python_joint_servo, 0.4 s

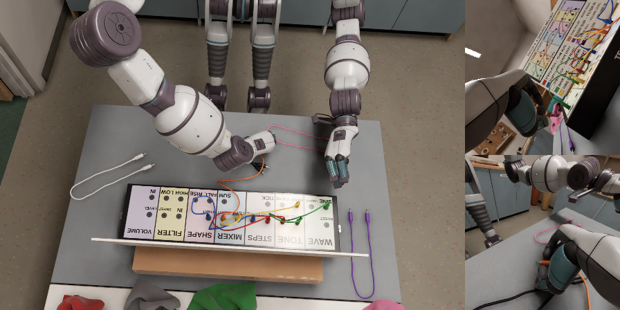R joints 100 12 -139 89 -23 37 97, 460 61 0, -30 -12 -95, -38 92 0, 12, tips 24 35 133, 26 81 136, 9 54 93. L joints -2 20 0 117 -3 -18 -6, 635 309 129, 78 25 -57, -62 41 -67, 0, tips 24 -46 133, 27 -71 135, 9 -54 93. Torso joints 553. Base. Camera 1063 -10 1194, -43 0 -90, -5 100 3
right.servo_j([1.749, 0.208, -2.422, 1.560, -0.397, 0.649, 1.695])
right.gripper.move(0.012)
right.move_thumb(0.024, 0.035, 0.133)
right.move_index(0.026, 0.081, 0.136)
right.move_middle(0.009, 0.054, 0.093)
left.servo_j([-0.029, 0.357, 0.000, 2.045, -0.045, -0.309, -0.104])
left.gripper.move(0.000)
left.move_thumb(0.024, -0.046, 0.133)
left.move_index(0.027, -0.071, 0.135)
left.move_middle(0.009, -0.054, 0.093)
torso.move(0.553)
base.move(0.000, 0.000, 0.000)

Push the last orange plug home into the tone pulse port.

right.servo_j([1.754, 0.230, -2.393, 1.581, -0.444, 0.660, 1.740])
right.move_index(0.026, 0.081, 0.135)
right.move_middle(0.008, 0.054, 0.092)
left.servo_j([-0.031, 0.356, -0.001, 2.042, -0.046, -0.308, -0.105])
left.move_thumb(0.024, -0.045, 0.134)
torso.move(0.554)
